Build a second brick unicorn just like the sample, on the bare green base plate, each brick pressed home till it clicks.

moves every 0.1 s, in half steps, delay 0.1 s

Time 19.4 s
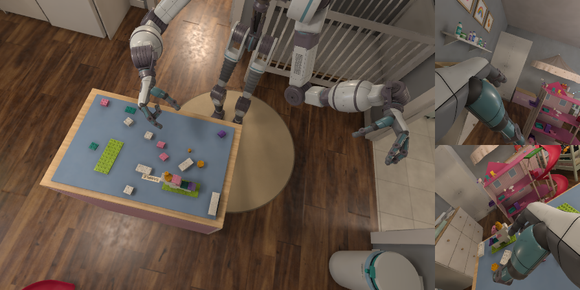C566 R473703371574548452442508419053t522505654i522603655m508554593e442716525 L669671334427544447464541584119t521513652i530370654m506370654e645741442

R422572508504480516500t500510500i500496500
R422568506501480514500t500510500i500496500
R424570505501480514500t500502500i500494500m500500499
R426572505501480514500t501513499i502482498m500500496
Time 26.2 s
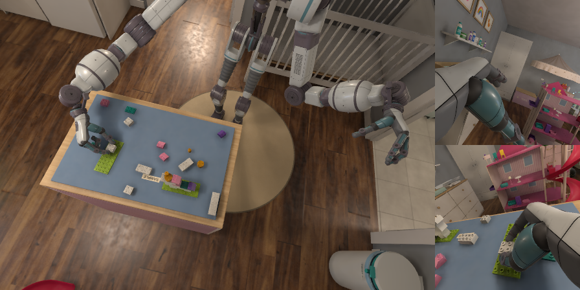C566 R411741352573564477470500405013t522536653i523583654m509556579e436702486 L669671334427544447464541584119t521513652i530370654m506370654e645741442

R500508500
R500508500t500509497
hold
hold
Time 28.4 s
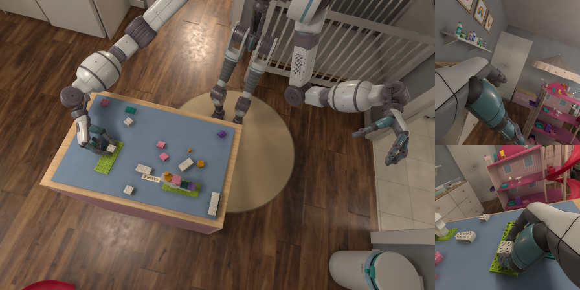C566 R411743352573564476470498405015t523534653i523584654m509556579e437703485 L669671334427544447464541584119t521513652i530370654m506370654e645741442

R500490500t500495500i499504500m500500501
R500480500t499488500i499510500m500499506
R500464500t499487500i499511500m500498509
R501454506500502500500t498492500i499507500m500499509e482490524
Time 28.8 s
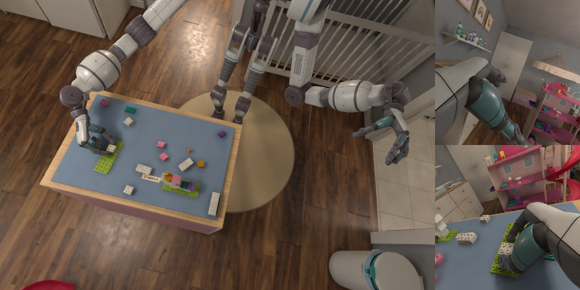C566 R411740352573564475470498405027t523526653i522592654m509555583e437702486 L669671334427544447464541584119t521513652i530370654m506370654e645741442

R503456536502508502500i500502500m500500507
R511466569502514504500m500501505
R515480597503520506500
R518488607503522506500
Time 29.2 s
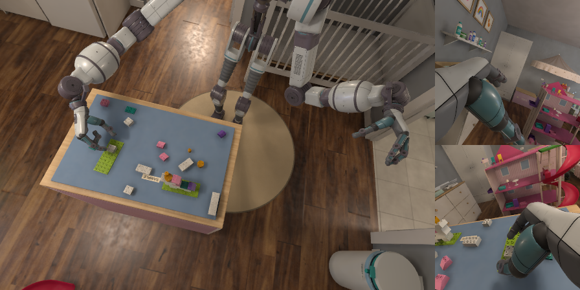C566 R412732360570566472463499407034t521521653i522596654m509554592e432703506 L669671334427544447464541584119t521513652i530370654m506370654e645741442

R521498611504522504500
R520504607504522504500
R517510595504518502500
R515514577502514502500
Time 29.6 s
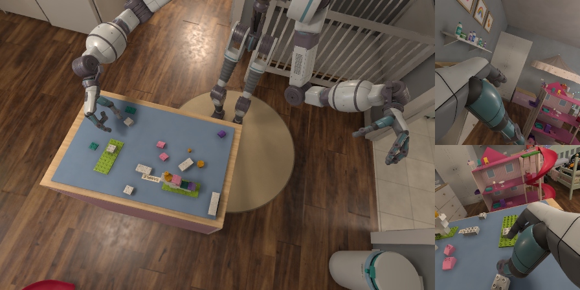C566 R416731382561570463449499414034t521521653i522596654m509555592e429702536 L669671334427544447464541584119t521513652i530370654m506370654e645741442

R509518551502510502500
R505520532502506502500
R501514514
hold
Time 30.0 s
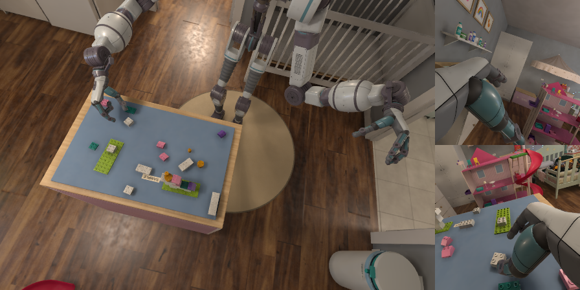C566 R418734392558571460443499418034t521521653i522596654m509555592e430700545 L669671334427544447464541584119t521513652i530370654m506370654e645741442

R500500500
hold
R502504500t500501500i499499500
R510514495t500504500i500496500
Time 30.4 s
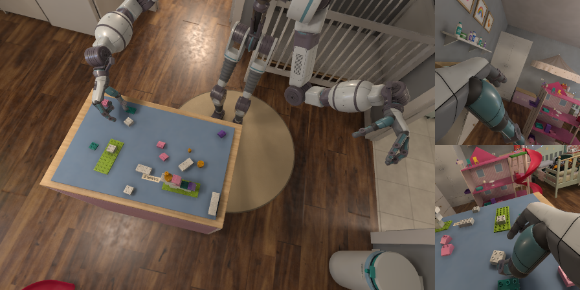C566 R418734392558571460443500418034t521521653i522596654m509555592e430700545 L669671334427544447464541584119t521513652i530370654m506370654e645741442

R519526488e507510493
R527534483500500498500t500504500i500496500e511516489
R528536481t500501500i500498500
R525534486t501510499i501489499m500500498
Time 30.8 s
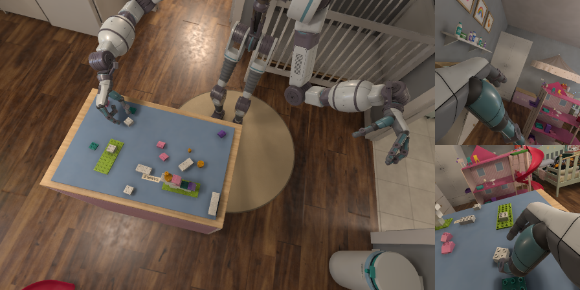C566 R422740389559571460443500418028t521525653i522591654m509555592e432703543 L669671334427544447464541584119t521513652i530370654m506370654e645741442

R519524488t500501500i500498500m500500501
Rt500504500i500496500m500500501
R504504498t499497501i499504501
Rt500498501
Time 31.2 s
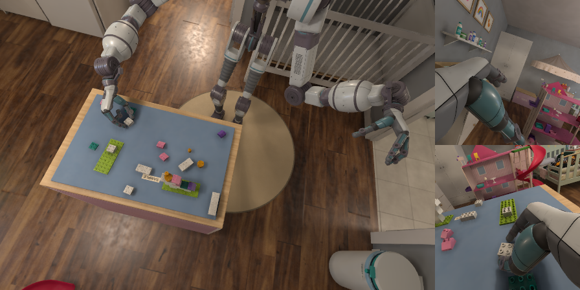C566 R425743387558571460443500418023t521528653i522588655m509554593e434705542 L669671334427544447464541584119t521513652i530370654m506370654e645741442

hold
Rt500502500i500497500
R500502500t500506500i501494500
Rt500506500i501494500
Rt500505500i501494500
Rt500504500i501494500
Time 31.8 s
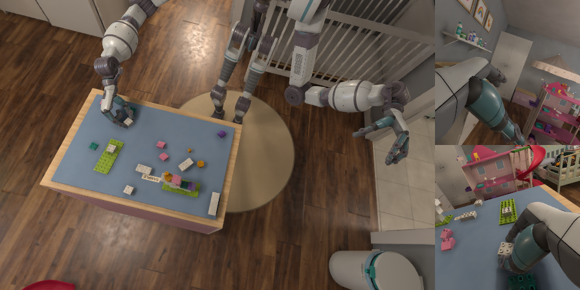C566 R425743387558571460443500418017t521532653i523584655m509555593e434705542 L669671334427544447464541584119t521513652i530370654m506370654e645741442

Rt500500499i500498500
Rt500505498i500495498m500500499
Rt501510498i501491497m500499496
Rt501512498i502489497
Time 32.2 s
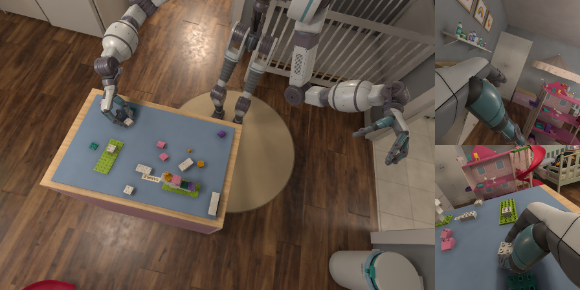C566 R425743387558571460443500418014t521533653i523581655m509555592e434705542 L669671334427544447464541584119t521513652i530370654m506370654e645741442

Rm500500496
Rm500500496
Ri501489497m500500496
R500498500m500500496
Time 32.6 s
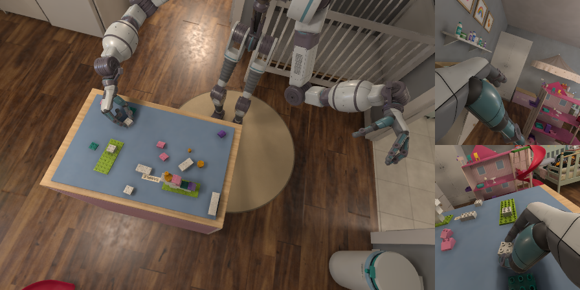C566 R425743387558571460443500418013t521534653i524581655m509554586e434705542 L669671334427544447464541584119t521513652i530370654m506370654e645741442

R500490500
R498480498m500500496
R495468486500498500500
R489460471500496500500t501511497m500501497
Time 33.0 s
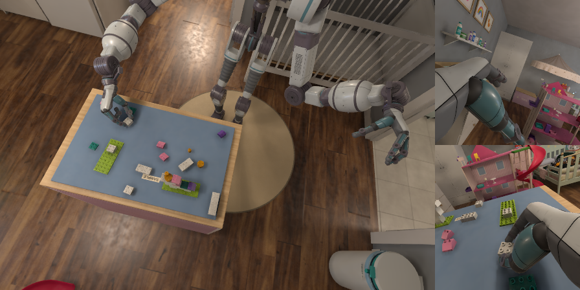C566 R425741387558571460443500418013t521534653i523581654m509554582e433704541 L669671334427544447464541584119t521513652i530370654m506370654e645741442

R478460442500490500500
R470468417500486500500
R464476401500484500500
R464484399500482502500
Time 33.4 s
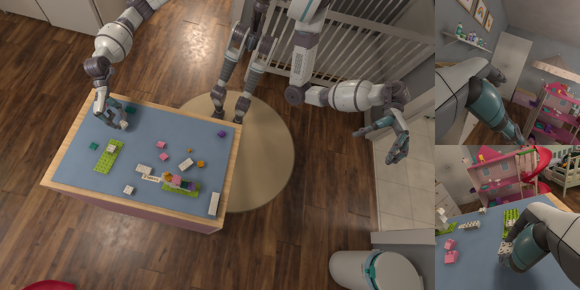C566 R420733375562570464450500414014t521534653i523581654m509555580e431704522 L669671334427544447464541584119t521513652i530370654m506370654e645741442

R464492399500482502500
R464496399500484502500
R464502399500486502500
R464506403500486502500
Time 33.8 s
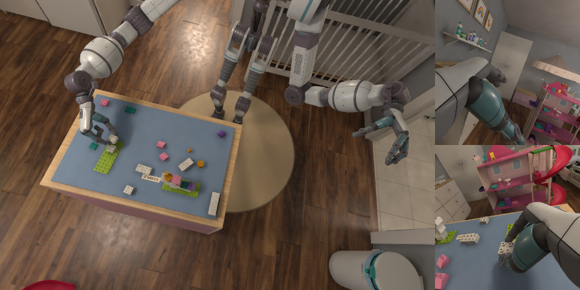C566 R413732354566570472461500408014t521534653i523581654m509555580e433700492 L669671334427544447464541584119t521513652i530370654m506370654e645741442

R470512415500486502500
R473514430500490502500
R481518454500494502500
R490520475
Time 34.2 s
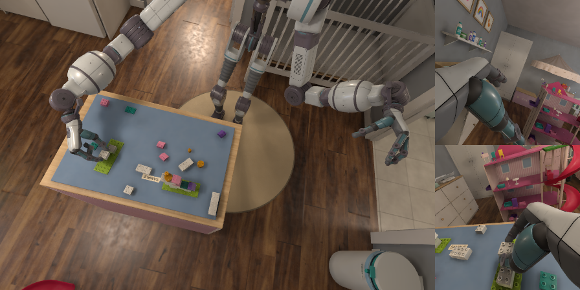C566 R408734339568570478470500405013t521534653i523581654m509555580e436692471 L669671334427544447464541584119t521513652i530370654m506370654e645741442

R495516490
R496506498500500502500
hold
R500500500
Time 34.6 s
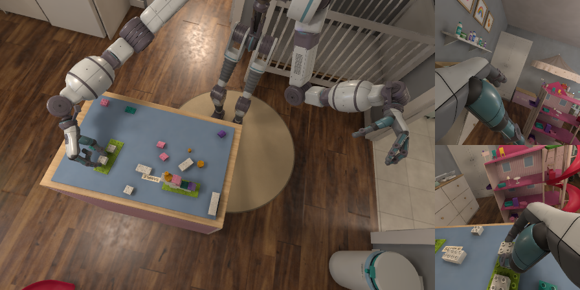C566 R406737336568570479471500404013t521534653i523581654m509555580e438688464 L669671334427544447464541584119t521513652i530370654m506370654e645741442

hold
hold
R500506500500502500500
R502512502502504500500
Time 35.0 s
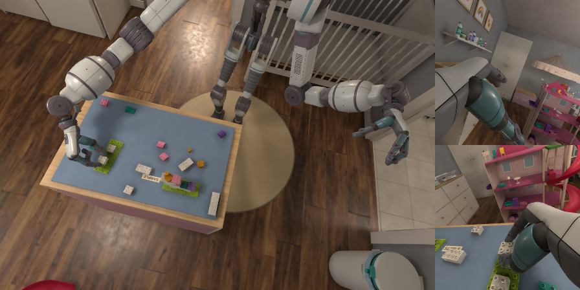C566 R406737336568570479471500404013t521534653i523581654m509555580e439688464 L669671334427544447464541584119t521513652i530370654m506370654e645741442

R504516502502504500500
R502512502500504500500
R502512500
R500512500
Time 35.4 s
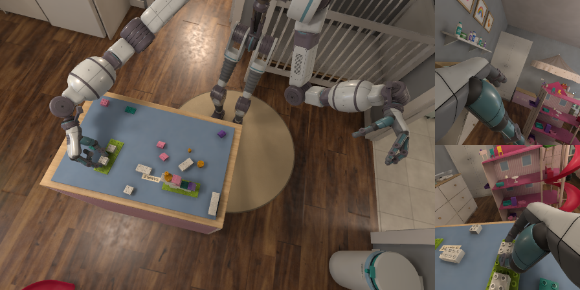C566 R407740336567571478469500405013t521534653i523581654m509555580e439690466 L669671334427544447464541584119t521513652i530370654m506370654e645741442

R500510500
R500510500
R500510500
R500508500
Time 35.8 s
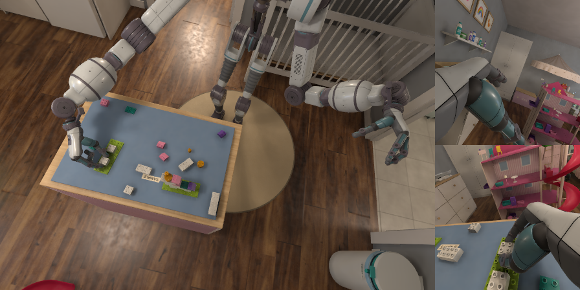C566 R407742336567570478468500405013t521534653i523581654m509555580e439691465 L669671334427544447464541584119t521513652i530370654m506370654e645741442

hold
hold
R500510500t501514497i502486497
R500514500t502523493i504477493
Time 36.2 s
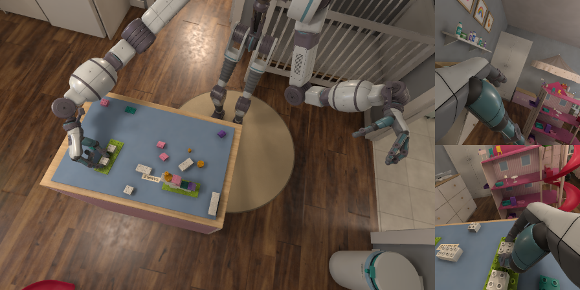C566 R407742336567570477468500405013t522534653i523581654m509555580e440691465 L670671334427544447464541584119t521513652i530370654m506370654e645741442

R502518500t503529491i505472490
R502520500t502530490i504472489
R502522500i504471489m500501499
R502524500i505472490
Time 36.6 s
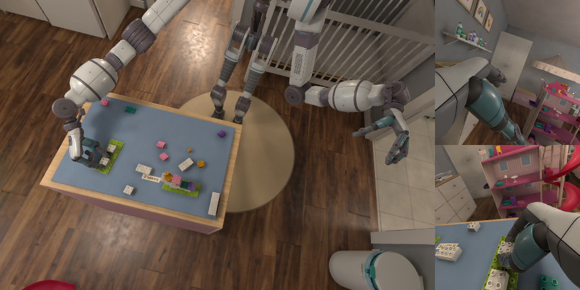C566 R407743336567570477468500405012t523534653i523580654m509555580e440691464 L670671334427544447464541584119t521513652i530370654m506370654e645741442

R502524500
R502526500
hold
hold
R502512500t500522494i502478493
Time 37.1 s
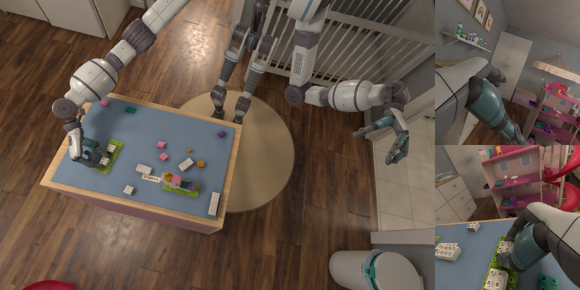C566 R407744336568570477468499405013t524535653i525580655m509556579e440690463 L670671334427544447464541584119t521513652i530370654m506370654e645741442

R500500500t500508498i500492498
R500500500500500500500t500499500i501500500
R500500500i501500500
Ri500501500
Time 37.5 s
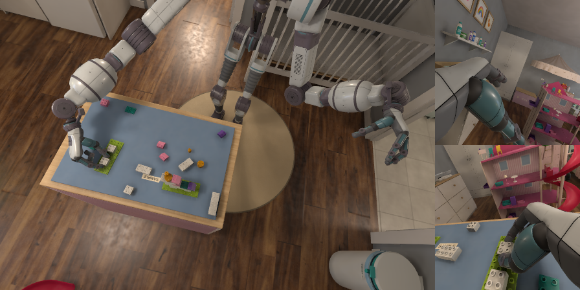C566 R407743336568570477468500405016t524533653i525581655m509556579e440691465 L669671334427544447464541584119t521513652i530370654m506370654e645741442

R502498500t500500499
R502490500t500498500i499502500
R500478500t500493500i499507499m500499504
R498462500t499489500i498511499m500498508e483492516
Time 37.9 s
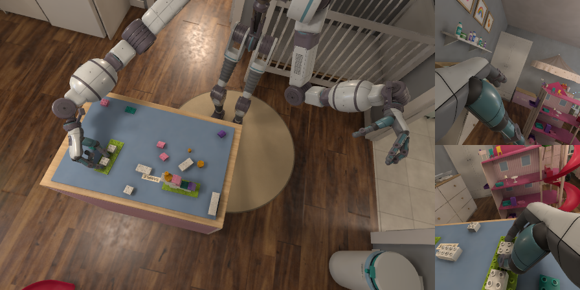C566 R407742336567570477468499405018t524531653i524583655m509556579e439691466 L669671334427544447464541584119t521513652i530370654m506370654e645741442

R502450500t498490500i497511500m500498509
R508430499500504500500t498495500m500500507
R520416496500506500500m500500506
R539410492500512502500
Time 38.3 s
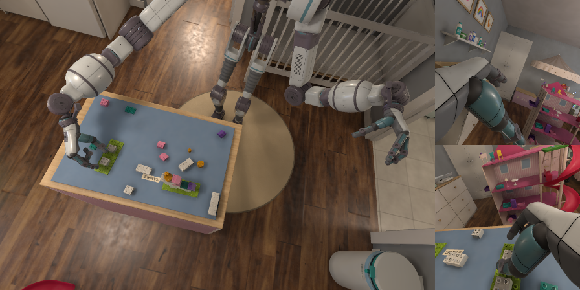C566 R408730336567570476467499406034t522521653i521595655m509554589e435690471 L669671334427544447464541584119t521513652i530370654m506370654e645741442

R559414486500520502500
R577424483500526500500
R588432479500528500500
R596444477500530500500
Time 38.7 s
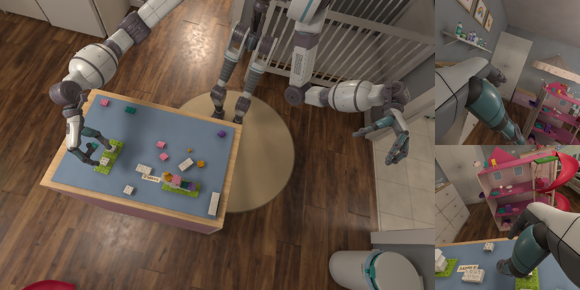C566 R420713332562572467453499412034t521521653i521596655m509554592e432694481 L669671334427544447464541584119t521513652i530370654m506370654e645741442

R604454474500534500500
R608464473502536500500
R610470471502536500500m500500501
R612478471500536502500
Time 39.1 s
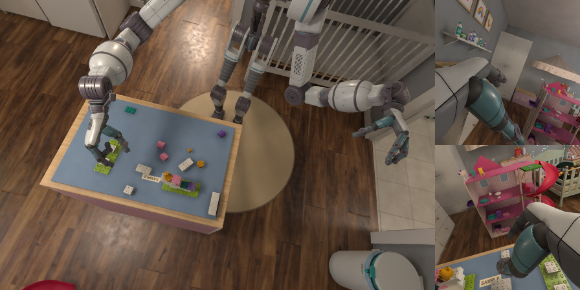C566 R438704328553572456436500423034t521521653i521596655m509554592e434697482 L669671334427544447464541584119t521513652i530370654m506370654e645741442

R612482469500536502500
R614488469502536502500e568536439
R614494469502536502500e576532432
R614500469502538502500e587530427
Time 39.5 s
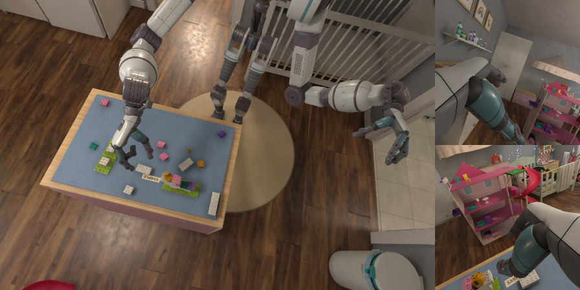C566 R463700321538573443417499444034t521521653i521596655m509554593e450706470 L669671334427544447464541584119t521513652i530370654m506370654e645741442

R616506469504538502500e597528422
R616510469504538502500e603520420
R615516467504538502500e605514420
R615522467504536502500e609508423
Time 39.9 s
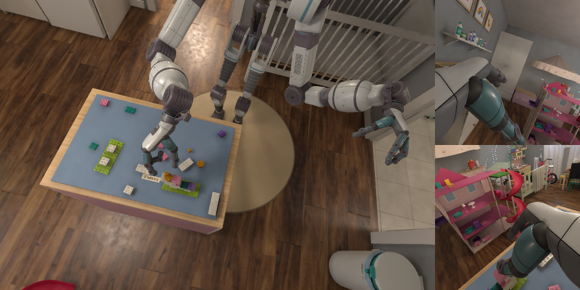C566 R485701315522574436406500467034t521521653i521596655m509554593e470711455 L669671334427544447464541584119t521513652i530370654m506370654e645741442

R613528467504536502500e613502427
R612534469504536502500e616496432
R610542469504536500500e600480432
R606552470504534500500e572460431
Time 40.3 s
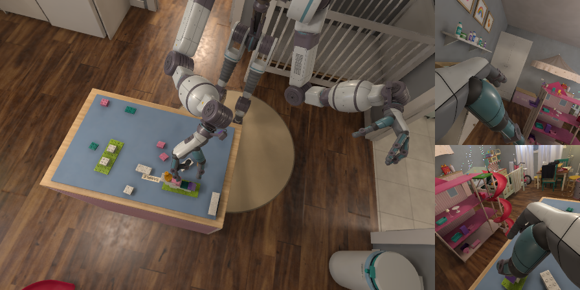C566 R507706309506575434400500492034t521521653i521596655m509554593e492710441 L669671334427544447464541584119t521513652i530370654m506370654e645741442

R596560471502532502500e552444431
R582574474502528502500e546442437
R570582479504524500500e545446445
R549580485504516498500e532456459
